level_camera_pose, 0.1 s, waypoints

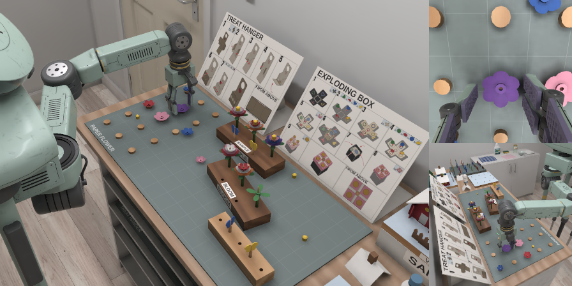R -100 918 1278, 0 100 0, -81 0 -58, 56. Base. Camera 955, 1 65 76, 100 -1 0
R475729570500600500419500442056 B500500500

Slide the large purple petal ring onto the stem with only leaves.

R475730570500600500419500442042
